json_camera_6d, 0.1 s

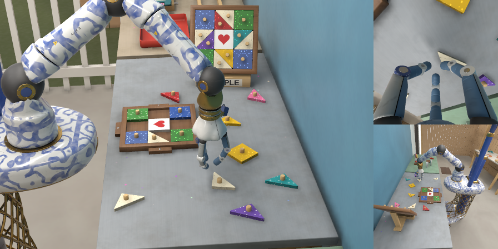R 62 100 1583, 1 84 54, 51 46 -72, 23, tips 0 -19 147, 17 10 146, -17 10 146. Base. Camera 991, -2 -85 -53
{"arm": {"position": [0.062, 0.100, 1.583], "rotation": [0.857, -0.284, 0.430, 0.515, 0.460, -0.723], "gripper": 0.023, "thumb": [0.000, -0.019, 0.147], "index": [0.017, 0.010, 0.146], "middle": [-0.017, 0.010, 0.146]}, "base": [0.000, 0.000, 0.000]}

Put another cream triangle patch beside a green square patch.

{"arm": {"position": [0.087, 0.117, 1.563], "rotation": [0.858, -0.290, 0.425, 0.514, 0.454, -0.728], "gripper": 0.023, "thumb": [0.000, -0.019, 0.147], "index": [0.017, 0.010, 0.147], "middle": [-0.017, 0.010, 0.146]}, "base": [0.000, 0.000, 0.000]}
